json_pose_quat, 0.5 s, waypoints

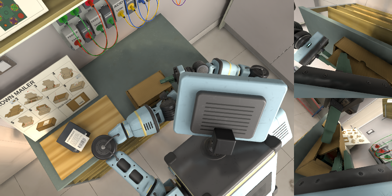R 522 -77 102, 33 94 -11, 35 -2 94, 7. L 460 -57 97, 48 -38 -79, 3 91 -42, 0. Base. Camera 219 204 1165, 26 -15 -95, -61 -79 -4
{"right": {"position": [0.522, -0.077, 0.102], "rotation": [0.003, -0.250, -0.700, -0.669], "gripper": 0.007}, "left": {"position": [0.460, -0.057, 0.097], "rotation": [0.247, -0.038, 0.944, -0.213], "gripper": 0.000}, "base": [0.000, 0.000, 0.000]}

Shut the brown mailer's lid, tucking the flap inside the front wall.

{"right": {"position": [0.520, -0.076, 0.100], "rotation": [0.005, -0.247, -0.701, -0.669], "gripper": 0.004}, "left": {"position": [0.462, -0.014, 0.146], "rotation": [0.214, -0.027, 0.958, -0.189]}}
